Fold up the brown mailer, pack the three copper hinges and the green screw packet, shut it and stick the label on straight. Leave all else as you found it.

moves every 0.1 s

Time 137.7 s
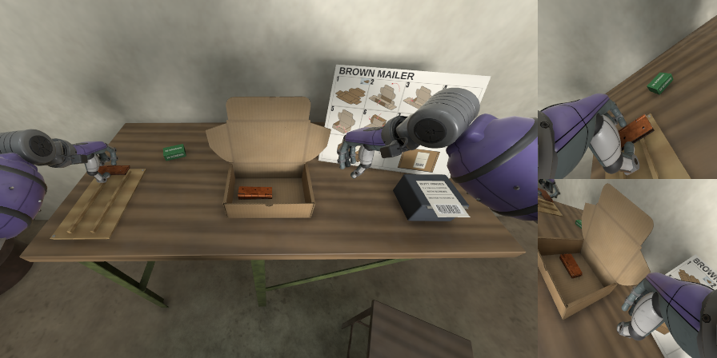C548 R551590342500600500456500590021t515529625i521565626m504564625r487565621e610558265 L387610358499600507505507400018t517476607i517430608m506455563r490458556e397572258 E500548

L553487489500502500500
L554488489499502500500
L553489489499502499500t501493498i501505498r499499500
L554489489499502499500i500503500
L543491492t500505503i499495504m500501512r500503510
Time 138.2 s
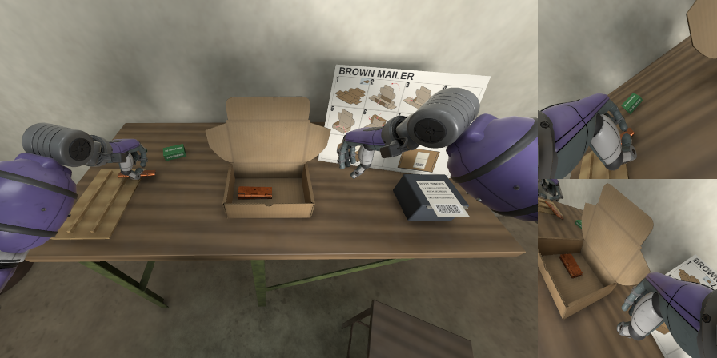C548 R551590342500600500456500590021t515529625i521565626m504564625r487565621e610558265 L415603352500600507502507400000t518464603i519441604m506455563r489457556e400577254 E500548

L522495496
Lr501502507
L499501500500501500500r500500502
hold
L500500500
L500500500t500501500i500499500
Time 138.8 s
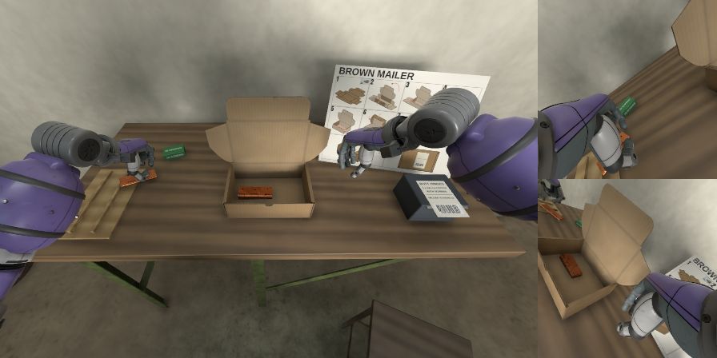C548 R551590342499600500456500590021t515529625i521565626m504564625r487565621e610558265 L418603351500600507501507400010t517470606i518435608m506456574r490460566e401578254 E500548

L495502503500495501500t499507501i499494500
L489505508499489503500t499512500i498489499
L485506511499485504500t498511500i498489499
L484507512499484505500t499507500
L484507512499484505500
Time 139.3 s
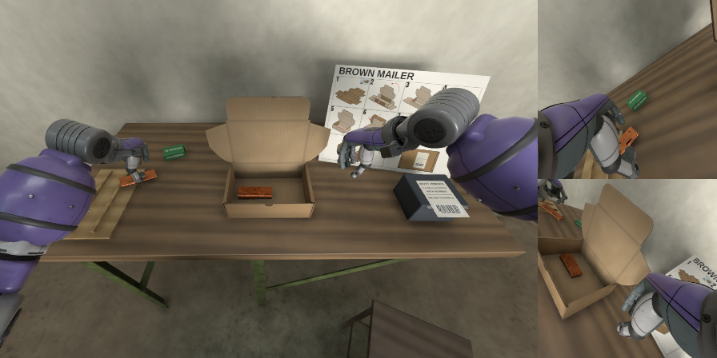C548 R551590342500600500456500590021t515529625i521565626m504564625r487565621e610558265 L412605355494600505520506402028t516483607i516423607m506456575r490460566e404579259 E500548

L484506511499484505500
L484506511499484505500
L484507512499484505500
L483507512498484505500
L484507512498485504500
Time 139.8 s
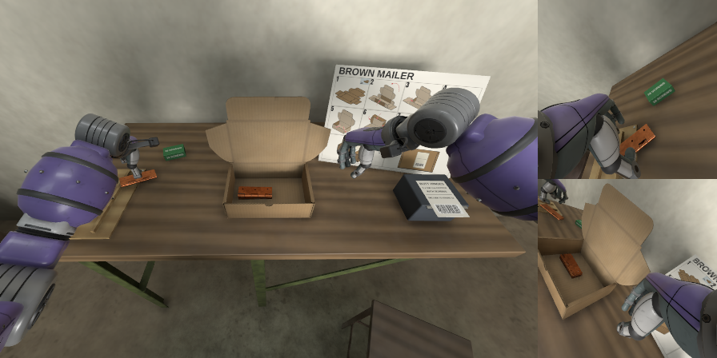C548 R551590342500600500456500590021t515529625i521565626m504564625r487565621e610558265 L403609361485599498547506412029t516484607i516422607m506456575r490460566e411578267 E500548

L488504509499489503500
L495502504500495502500
L499500500
hold
hold
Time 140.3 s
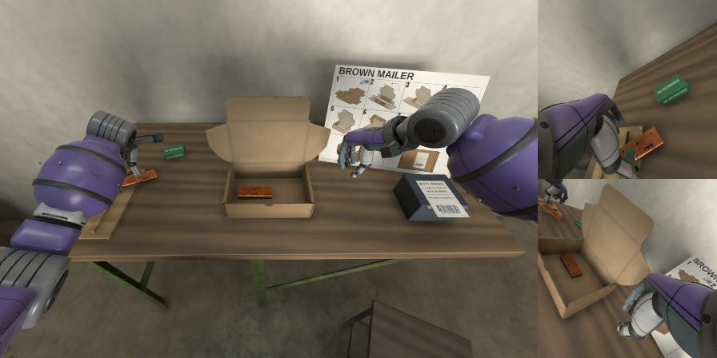C548 R551590342500600500456500590021t515529625i521565626m504564625r487565621e610558265 L400610363482598496555507417029t516484607i516422607m506456575r490460566e413577271 E500548

hold
L498512498501500499500
L496523497502501498500
L496527497
L497524498
